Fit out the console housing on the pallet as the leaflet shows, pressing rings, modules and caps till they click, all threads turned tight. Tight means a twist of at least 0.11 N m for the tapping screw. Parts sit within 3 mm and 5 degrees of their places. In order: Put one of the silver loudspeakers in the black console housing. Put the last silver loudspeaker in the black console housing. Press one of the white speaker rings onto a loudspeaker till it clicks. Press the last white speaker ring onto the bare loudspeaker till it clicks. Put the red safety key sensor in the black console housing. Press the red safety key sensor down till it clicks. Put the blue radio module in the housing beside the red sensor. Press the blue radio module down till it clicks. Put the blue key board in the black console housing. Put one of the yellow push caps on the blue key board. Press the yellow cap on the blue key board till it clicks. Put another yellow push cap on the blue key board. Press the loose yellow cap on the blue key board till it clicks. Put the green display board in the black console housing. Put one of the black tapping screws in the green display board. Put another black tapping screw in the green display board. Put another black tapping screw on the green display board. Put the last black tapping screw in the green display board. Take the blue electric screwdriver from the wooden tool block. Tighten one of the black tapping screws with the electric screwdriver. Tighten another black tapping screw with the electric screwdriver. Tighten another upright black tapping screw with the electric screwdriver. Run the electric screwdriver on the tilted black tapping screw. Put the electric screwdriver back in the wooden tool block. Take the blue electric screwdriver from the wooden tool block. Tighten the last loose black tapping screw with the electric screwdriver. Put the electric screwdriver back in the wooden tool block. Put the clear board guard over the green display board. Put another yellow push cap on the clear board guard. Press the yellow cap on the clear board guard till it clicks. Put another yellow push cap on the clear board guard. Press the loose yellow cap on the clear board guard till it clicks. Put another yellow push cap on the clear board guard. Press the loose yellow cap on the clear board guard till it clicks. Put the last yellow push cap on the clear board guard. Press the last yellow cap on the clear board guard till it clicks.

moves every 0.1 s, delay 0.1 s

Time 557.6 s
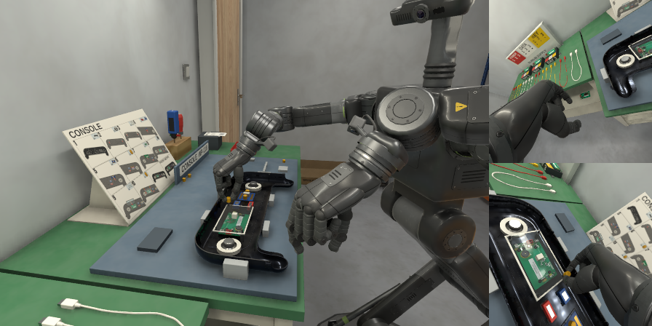C520 R492592434500600499406500466001t515536624i516559625m507545563r489543556l478542551e538550519 L532568343500600500599500512025t515481624i515426625m506457574r490460566l479461559e620507301

R501502501
R501502501
hold
hold
hold
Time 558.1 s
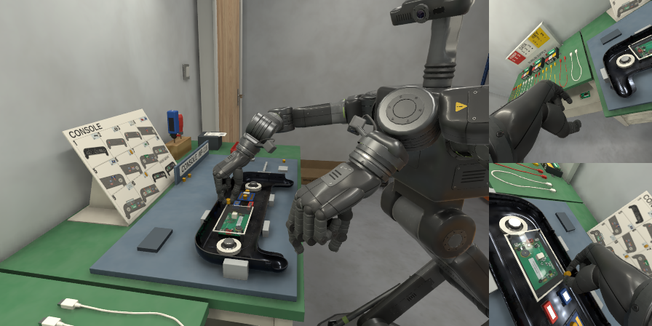C520 R492593434500600499406500466001t515536624i516558625m507545563r489543556l478542551e538551519 L532568343500600500599500512025t515481624i515426625m506457574r490460566l479461559e620507301

hold
hold
R500499501
R499499501
Rt503511496
